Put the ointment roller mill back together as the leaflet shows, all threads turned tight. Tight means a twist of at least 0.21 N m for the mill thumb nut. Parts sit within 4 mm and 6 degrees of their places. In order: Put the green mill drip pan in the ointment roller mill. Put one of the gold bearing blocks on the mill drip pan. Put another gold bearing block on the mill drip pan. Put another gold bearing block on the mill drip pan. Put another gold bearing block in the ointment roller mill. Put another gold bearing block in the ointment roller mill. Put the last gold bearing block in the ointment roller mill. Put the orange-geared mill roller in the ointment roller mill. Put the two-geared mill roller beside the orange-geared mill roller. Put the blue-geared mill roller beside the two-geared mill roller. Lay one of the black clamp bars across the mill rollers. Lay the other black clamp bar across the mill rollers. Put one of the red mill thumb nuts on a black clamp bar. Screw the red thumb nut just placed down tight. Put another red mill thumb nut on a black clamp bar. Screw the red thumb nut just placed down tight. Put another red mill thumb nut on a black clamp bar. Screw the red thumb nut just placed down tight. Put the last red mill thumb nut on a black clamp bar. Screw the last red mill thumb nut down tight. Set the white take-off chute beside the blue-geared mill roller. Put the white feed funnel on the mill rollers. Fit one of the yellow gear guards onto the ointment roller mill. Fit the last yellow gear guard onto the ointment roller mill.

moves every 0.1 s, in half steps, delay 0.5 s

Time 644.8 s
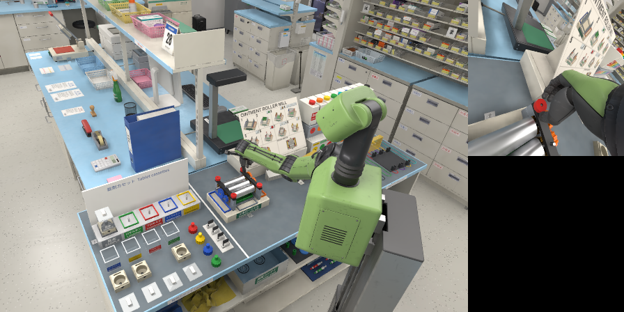C536 R526765597507600499517500599033t531525623i523572625m506573625r490540566e569704520

R494500495502468484500
R491500496504468485500t498500500
R494500495504468485500
R498500496505468486500
R498500496504476491500
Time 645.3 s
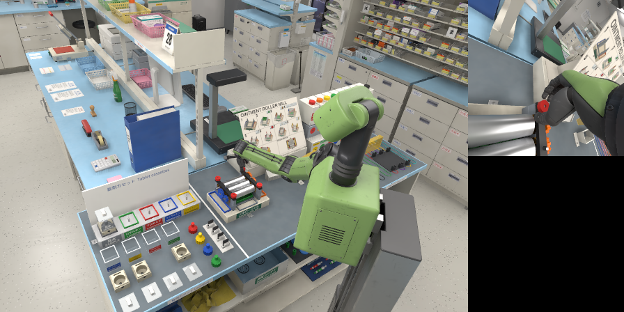C536 R527765597521598503491499600036t519521624i523572625m506573625r490540566e570704520

hold
hold
R497500500498500499500
Rt500508500i501493500m500492500
R500500500500500500500t500512500i501489500m500489500
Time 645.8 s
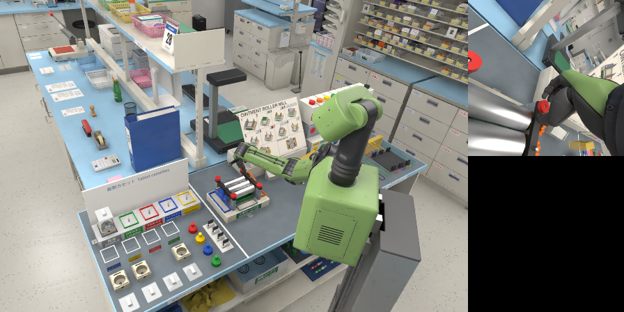C536 R527765597533593515461499592036t515521624i523572625m506573625r490540566e575706518

Rt500512500i500489500m500489500
Rt500502499i499500500m499500500
Rt501511496i499498499m499497498r500500498
Rt502521492i498493497m499492495r500500497
Rt502526490i499489496m500489495
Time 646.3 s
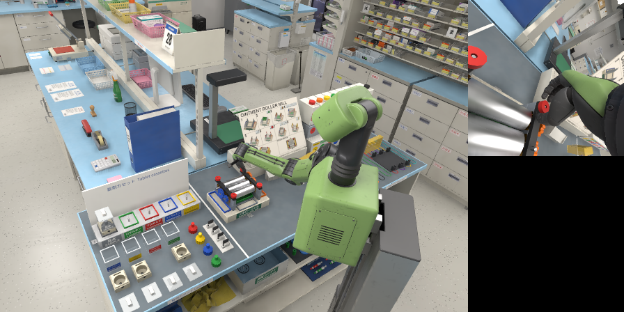C536 R526765597533593515460500592029t515524624i524568625m506569625r490540566e575706518

Rt502527490i498488496m500488495r500500497
Rt502526490r500500497
Rt502528489i498487496m500486495
R499498502499504502500r500500497
R500498503499510504500
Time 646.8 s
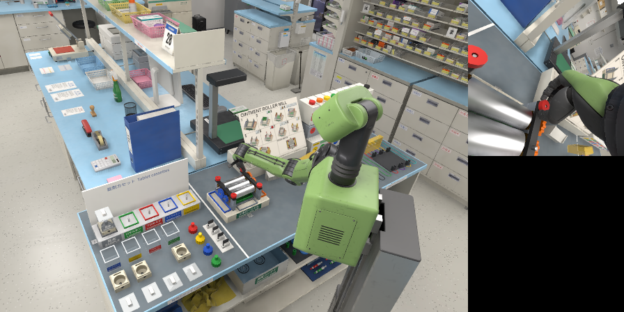C536 R526765596533593515460500592019t516530624i524563625m506564624r490540563e575706518

R500498503498518509500m499487494r500501497
R500498503496526512500
R502498504495530514500
R503498502497530515500t504529488i498489496r499501499
R503498502498532516500
R506498502498532516500
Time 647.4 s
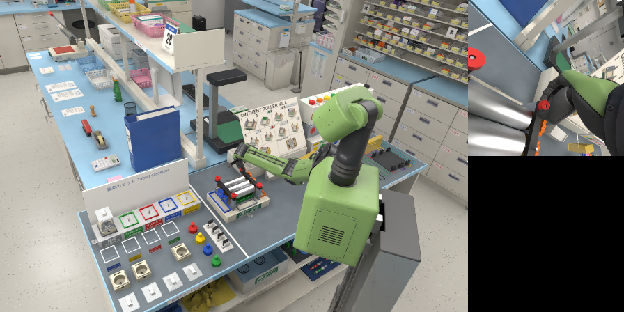C536 R526765596532594513463500593018t516530624i524562625m507564625r490540559e574706519

R506498502499532514500t509530488i498491496r500501499
R506498502499532514500
R507498500501532516500
R506498499501532516500t513530488i498492497m498485494
R506498499501532516500
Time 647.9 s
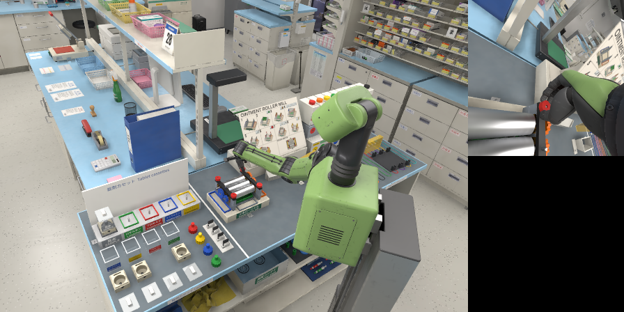C536 R526765597522598503488499599018t511530624i524561624m507565624r490542557e571705519

R506498499504532515500
R507498500505532516500t515529488i498491496m500485494
R508498499505532516500
R508498499507530518500
R508498499507530518500t516528489i497490497
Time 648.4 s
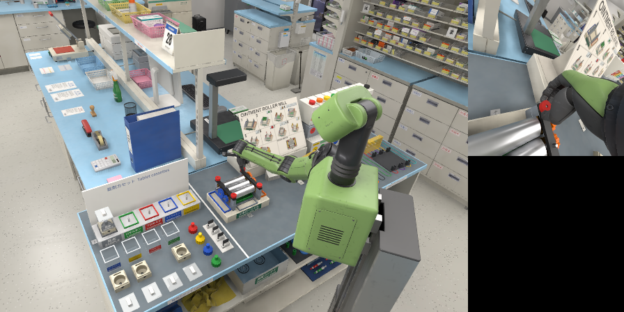C536 R526765597508600499516499599017t508530623i524560624m506565624r490543556e570704520

R507498498509530519500
R507500498510530520500t517528488i497489496
R508500496509526519500
R508500496507524515500t519529488i497488495m500484494
R507500498504518511500
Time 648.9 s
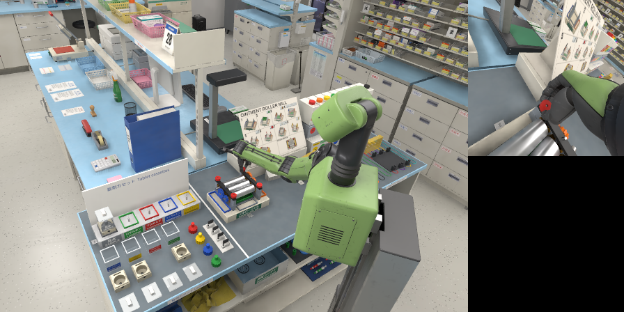C536 R526765597491600504544500590017t509531623i525561624m505565624r490543556e572705519

hold
hold
R499498502t518529488i496485494m499486494
hold
Rt510515496i498492498m500493498
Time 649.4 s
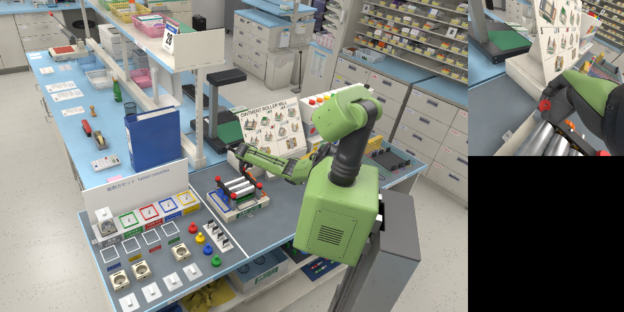C536 R527765596479597514561502579017t510531623i525563625m506564624r490543556e575706519

Rt500501500i501500500m501500500
Rt500499500i501501500m501501500
Rt501498500i501503500m500503500
Rt502497500i500504500m500504500
Rt503492500i500507500m500508500r500499502
Rt505492500i499506500m500506500r500498506
Rt504495500m500503500r500497507
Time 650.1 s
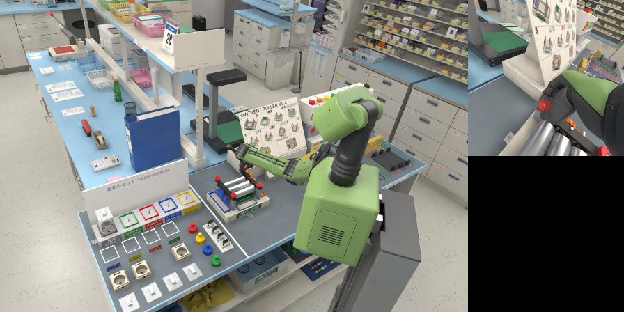C536 R527765597477596516564503577019t510530624i524563625m506565625r490543556e575706518

Ri499502500r500498506
Rr500500505
Rt501501501m500500501r500500503
hold
Rr500500501
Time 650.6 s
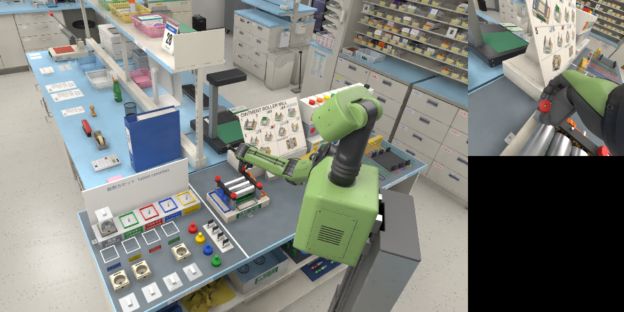C536 R527765597477596516564503576036t513521624i525571625m506573625r490541559e575706518

hold
hold
R500500500498494496500
R499500502496486489500
R496498502493478485500
R496498502491474481500
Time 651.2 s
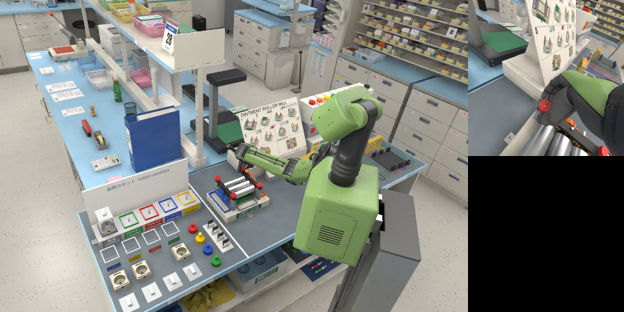C536 R527765597477596516564503576036t515521625i524572625m506573626r490540566e575706518

R497500500490472480500
R497500500490472480500
R496498502491470481500
R496498502493470482500
R497500500496468482500
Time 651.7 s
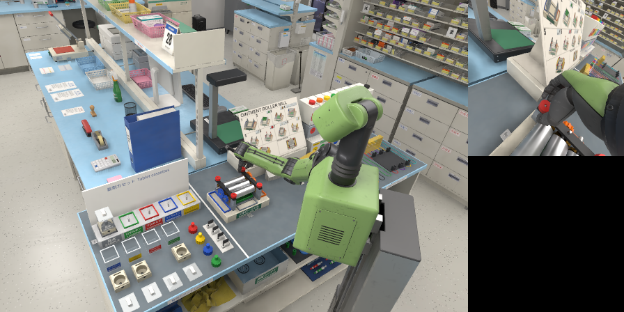C536 R527765597486599509553500585036t515522625i524572625m506573626r490540566e573705519

R498500499496468482500
R497500500497468483500
R496500499497470483500
R497500498499468484500
R496500499499468484500
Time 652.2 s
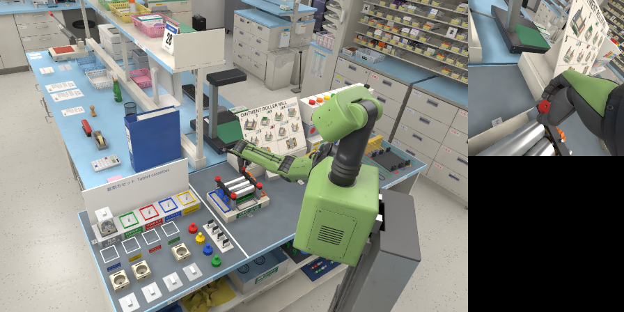C536 R527765597502600500528500596036t515522625i524572625m506573626r490540566e570704520

R498500499500468483500
R497500498502468484500
R497500498503468485500
R497500498502472487500
R498500499502484491500
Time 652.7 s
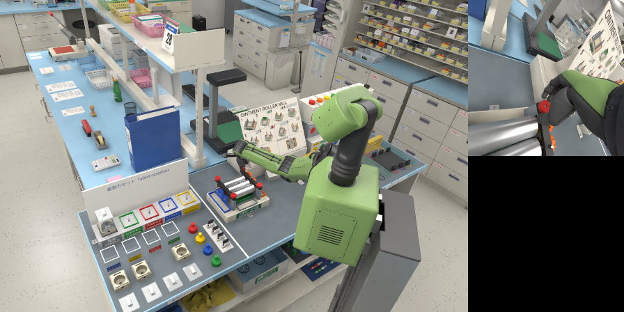C536 R527765597518598501498499600036t515522625i524572625m506573626r490540566e570704520

R498500499
hold
Rt500505500i500496500m500495500
Rt500513500i500488500m500487500
Rm500487500
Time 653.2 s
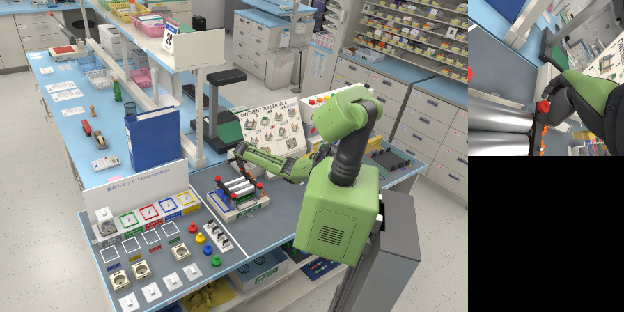C536 R526765597529595508474500596036t515522625i524572625m506573626r490540566e573705519

Rt500503499i500497500m500498499
Rt501509497i499500499m500499498r500500499
Rt502521492i498495497m500493495r500500497
Rt503530488i498488496m499487494
Rr500500497
Rt503529489i498486496m499485494r500500497
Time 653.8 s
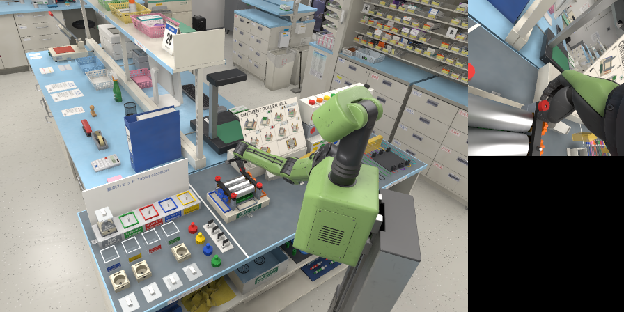C536 R526765597529595508474500596022t515528625i524564626m506564626r490540566e573705519

Ri498486495
Rr500500497
R500498503500506503500t502530488r500501497
R500498503500514507500
R500498503499520512500m500487494r500501497
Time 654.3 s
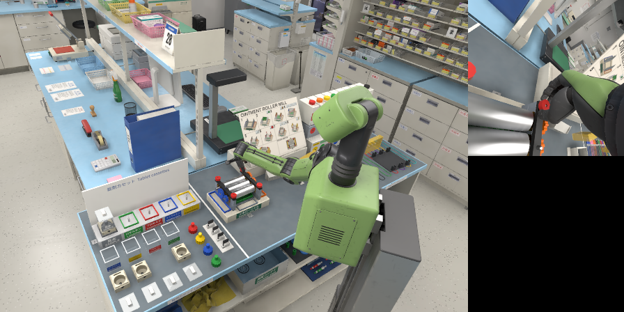C536 R527765596529595508474500596019t516530624i523564625m506564625r490540563e573705519

R502498504498526513500
R503498502498528513500
R503498502499530514500t504530488i498489496r500501499
R503498502501530516500
R506498502501528516500
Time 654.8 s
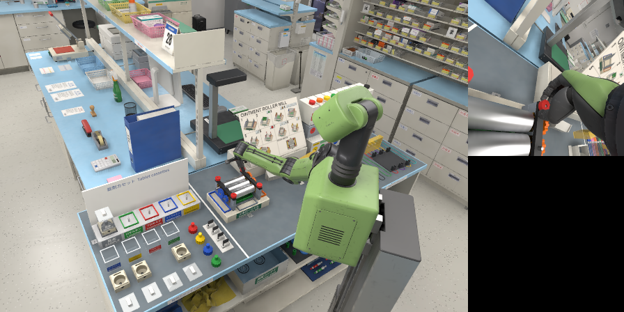C536 R526765596527596506478500598019t515530624i523563625m506564625r490541558e572705519

R506498502500528513500t509530488m499485494r500501500
R507498500500530513500
R507498500502530514500
R508498499504530515500
R508500499505530516500t511530488i499492497
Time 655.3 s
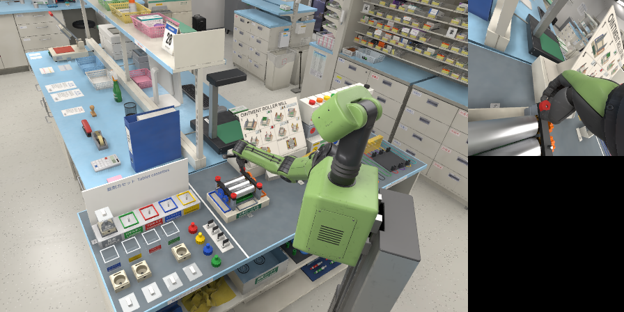C536 R526765597514599500505499600018t511530624i523561624m506565625r490542556e570704520

R510500497505530516500
R510500497505528516500t514530488m499483493
R508500496505528516500
R507500498507524515500
R508500499506520512500t515528488
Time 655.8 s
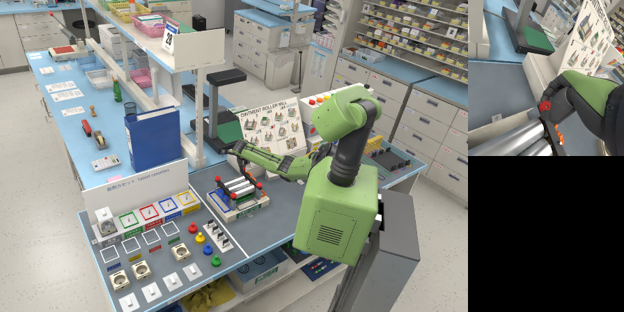C536 R526765597502600500528500596017t509531624i523560624m506566625r490543556e570704520

hold
Rt517528488m499482492
R506500499500504500500
Rt518528488i497491496
hold
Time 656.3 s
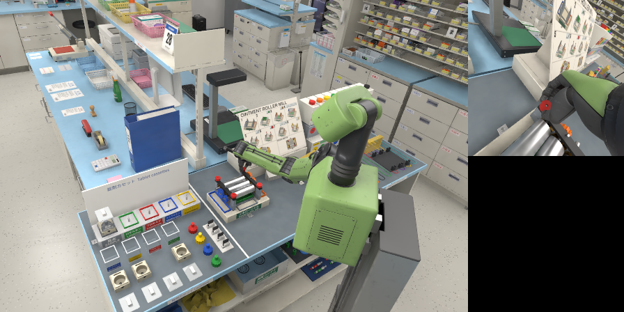C536 R526765597487599508550500586017t508532623i524560624m506566625r490543556e573705519

R501498498500500500500
Rt519529488i497490496
hold
hold
R500500500500500500500
hold
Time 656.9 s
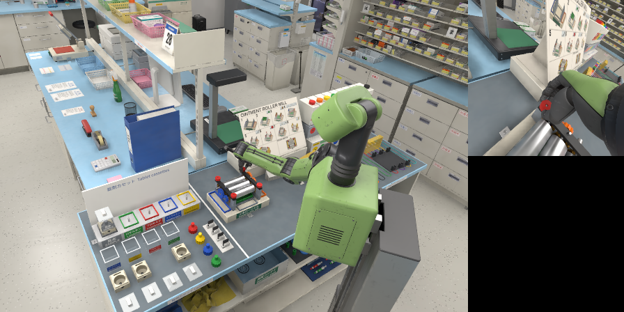C536 R526765597485598509553500585017t509532623i525561624m505566625r490543556e573705519

hold
Rt519529487i496489496
Rt516528488i497489496m500483493
Rt509514496i498495498m500491497
R502500497t491496501i501501500m501500500
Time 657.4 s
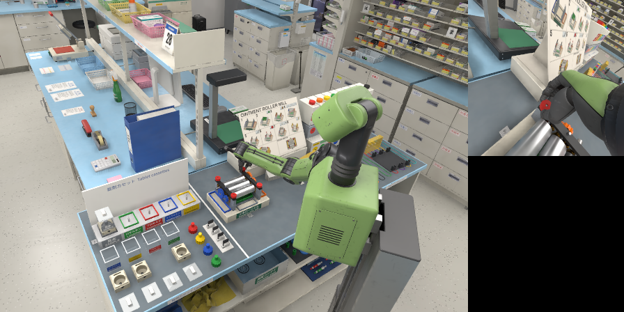C536 R526765597485599509551500586017t511532623i525561624m505566625r490543556e573705519

Rt486483505i502505501m501504501
Rt487482505i502506501m500505501
Rt489484503i501506501m500504500
Rt489481502i500507500m500506499r500499503
Rt496488501i499507501m501506500r500499505
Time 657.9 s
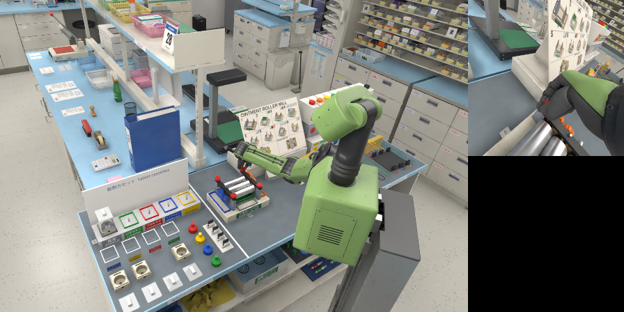C536 R526765598485599509551500586000t526547618i523558623m504564624r490543556e573705519

Rt501494501i499506501m501503500r500499505
Rm501498500r500499505
Rt503501500m501497500r500499505
Rr500499504
Rr500499503
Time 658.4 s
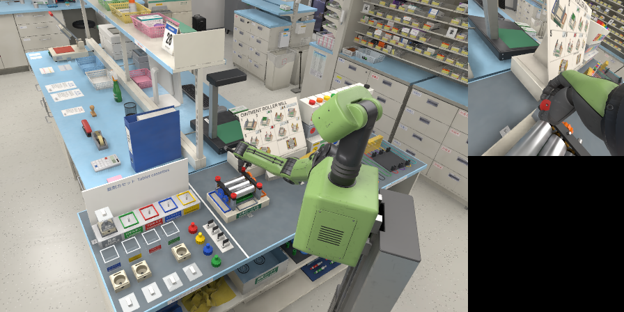C536 R526765597485599509552500586031t512524624i525567624m505573625r490543557e573706519

hold
hold
hold
R502498501496496495500
R503500502494490488500
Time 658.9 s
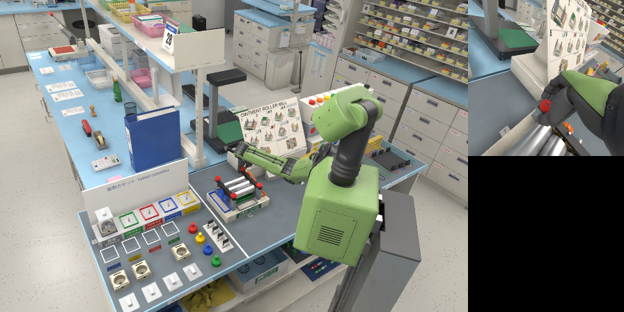C536 R526765596485599509552500586036t515521624i524572625m506573625r490541565e573706519

R502500504492480484500
R500500503491474481500
R497498500493470482500
R498500499495470484500
R498500499495470484500
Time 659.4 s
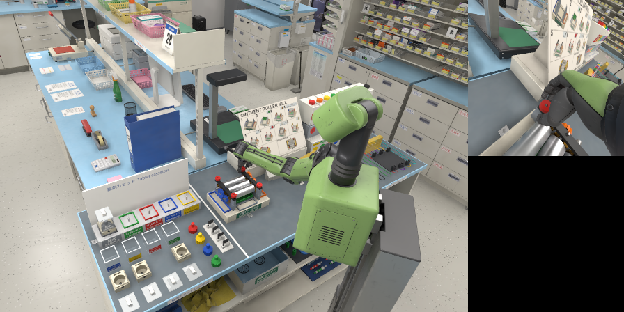C536 R526765597488599507550500587036t515521624i524572625m506572625r490540566e572705519

R497498500496470482500
R496500499497468483500
R496500499499468484500
R497500498499468484500
R497500498501468486500
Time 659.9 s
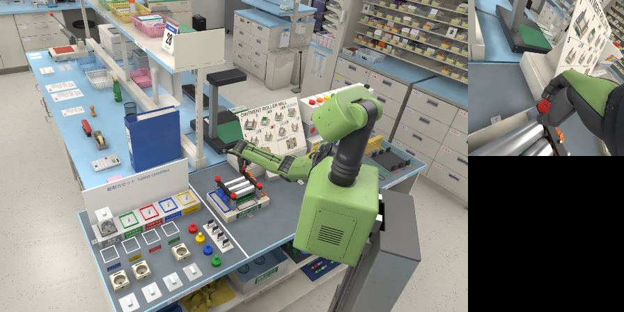C536 R527765597503600499527500596036t515521624i524572625m506572625r490540566e570704520

R498500499501468486500
R498500499502470484500
R497500498502470487500
R497502498502472487500
R498500499502484491500
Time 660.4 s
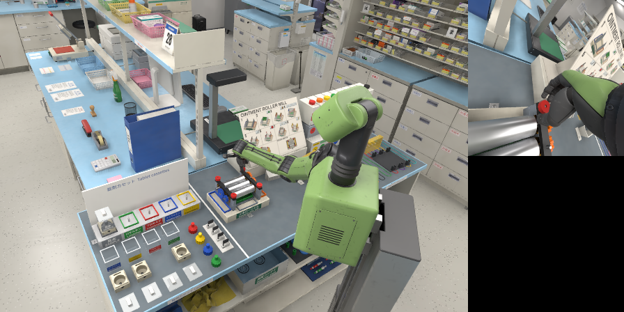C536 R527765597520598501495500600036t515521624i524572625m506572625r490540566e571704520

R498498499501494498500
R498500499
R500500500500500500500t500504500i500495500m500496500
Rt500512500i500487500m500488500
Rm500488500
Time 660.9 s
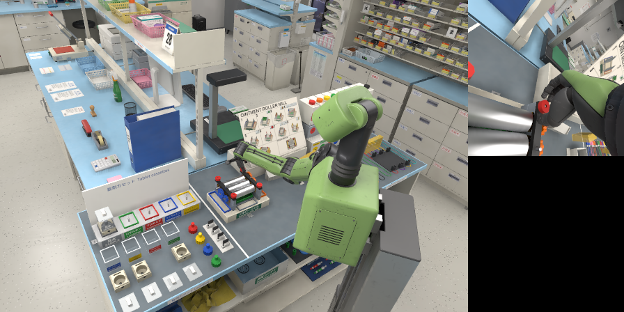C536 R527765597530595509472500596036t515521624i524572625m506572625r490540566e573705519

Rt500511500i499494500m500494500
Rt501502499i499497499m500499499
Rt502513496i498492497m500494497r500500499
Rt503524491i498486495m499488494r500500497
Rt504532487i497483494m499485493
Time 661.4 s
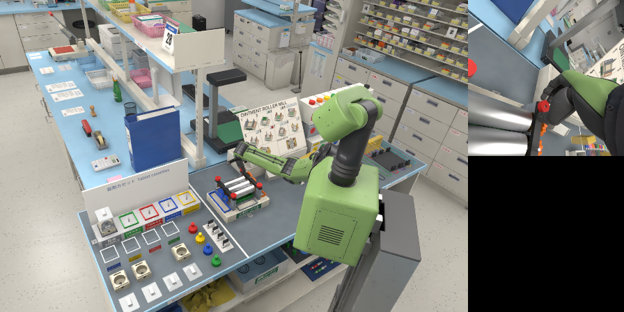C536 R527765597530595509471500596024t515527625i524565626m506566626r490540566e573705519

Rr500500497
Ri497483494m500486494r500500497
R500498500500502500500
R500498500499506504500r500500497
R500498500498514506500
R502498501497520510500r500501497
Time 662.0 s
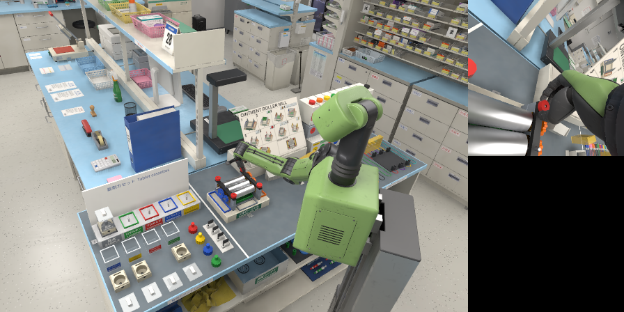C536 R527765597530595509471500596019t514529624i524563626m506562625r490540563e573706519

R502500501496526512500
R502498501498528513500
R502498501498530513500t508531488r500501498
R504498501499530514500
R504498501499528514500t510531487m499485493
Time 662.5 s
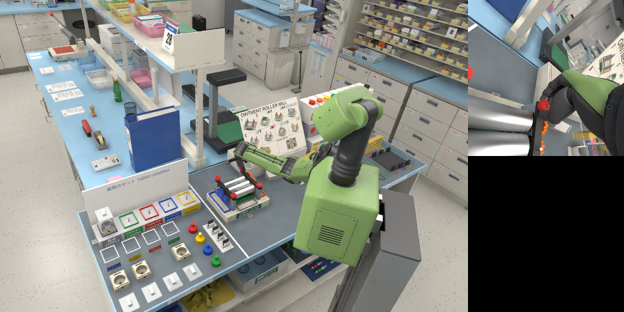C536 R527765597527596507477500597019t513529624i524562626m507563625r490540559e573705519

R506500499500528513500
R506500499500530513500
R506500499502530514500
R507500498504530515500t510530488i497487495m498482493r500501500
R507500498504528515500
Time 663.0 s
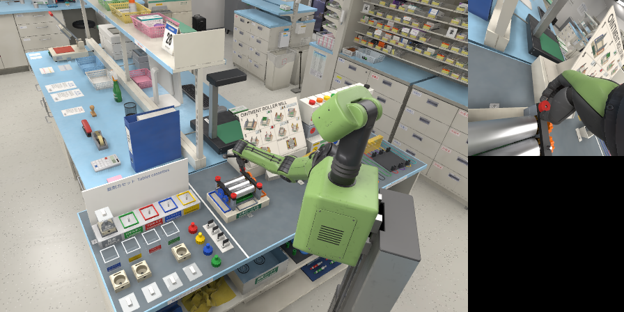C536 R526765597516599500503499600018t511529624i524560625m507563625r490542556e570704520

R507500498504528515500
R508500496504528515500
R511500496506528515500t513530488m498480492
R511500496505526514500
R509502494504520511500
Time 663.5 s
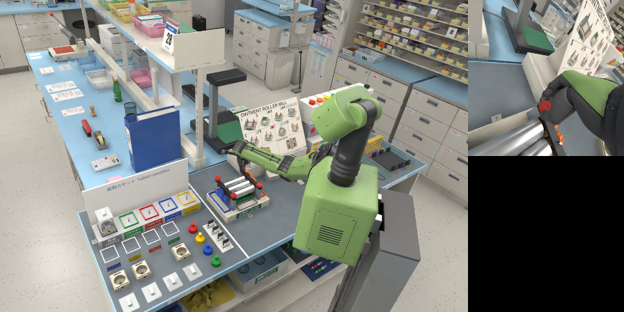C536 R526765597502600500528500596017t511530624i524559625m508565625r490543556e570704520

R508502496502512507500t516531488i498489496m497479491
R508502496
hold
Rt517531487m498479490
R501498498500500500500
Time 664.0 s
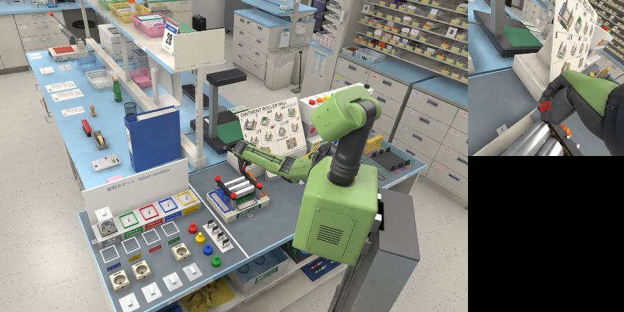C536 R526765597488599507549500587017t509530623i524558625m508566626r490543556e572705519

hold
hold
hold
R501498498500500500500t517531487i496488494
hold
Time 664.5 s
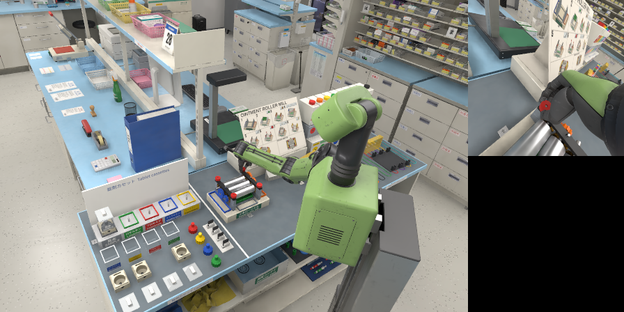C536 R526765597487599507550500586017t511530624i525558625m507566626r490543556e572705519

hold
hold
Rt515530488i497488495m498480491
Rt509514496i498494498m499490496
Rt500499500i500501500m501500500
Rt500498500i500502500m501502500
